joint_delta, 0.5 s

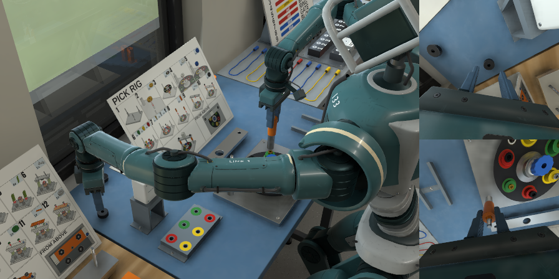R joints 107 38 -110 124 -84 75 -97, 351 -117 918, 0 1 -100, -1 100 1, 24. L joints 91 38 -107 50 -79 78 -124, 599 372 868, 0 0 -100, -71 70 0, 44. Torso joints 358. Base. Camera -139 934 1780, 44 -64 -63, -83 -56 -1

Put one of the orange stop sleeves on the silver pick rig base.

R499501499502498499501514 L500500500499500500500500 B500500500
